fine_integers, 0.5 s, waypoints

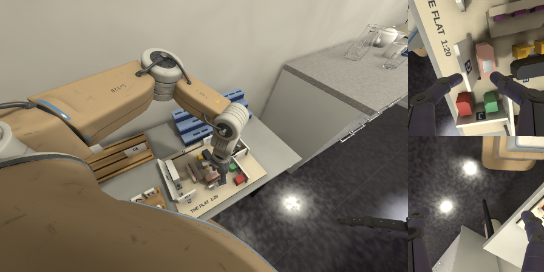R 281 -304 279, 0 0 -100, 0 100 0, 126, tips 0 -74 146, 0 74 147. L 316 101 108, -2 3 -100, 67 74 1, 38, tips 0 28 146, 0 -27 147. Base. Head 29 52. Camera 84 34 663, 54 30 -79, 48 -88 0
28102,-30355,27929,0,-31389,16,12610,0,-7442,14611,0,7367,14672,31571,10120,10769,-11119,-29060,-294,3789,0,2794,14641,0,-2654,14656,0,0,0,4977,9018

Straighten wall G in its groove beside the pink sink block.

28118,-30299,27940,1,-31402,31,12610,0,-7436,14613,0,7360,14675,30490,9215,10748,-8614,-29765,-264,3692,0,2749,14595,0,-2615,14655,-5,-3,4,4953,9025
